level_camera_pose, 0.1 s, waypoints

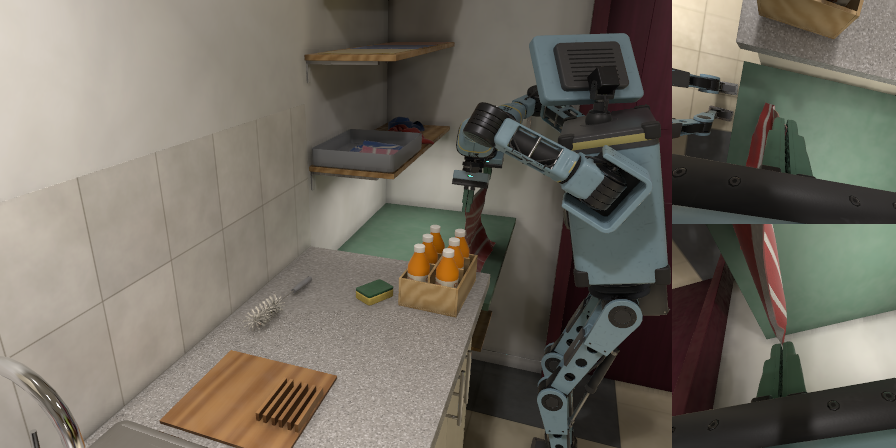R 582 585 1998, 18 86 47, -92 -2 39, 1. L 416 588 1638, -16 95 -27, -91 -3 41, 2. Base. Camera 1659, -1 36 93, 100 2 0
R645646750518586547408498539001 L604647659484595473409497541002 B500500500

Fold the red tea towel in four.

R640651752520586546408500540001 L598651662488596475409499540000 B501500500
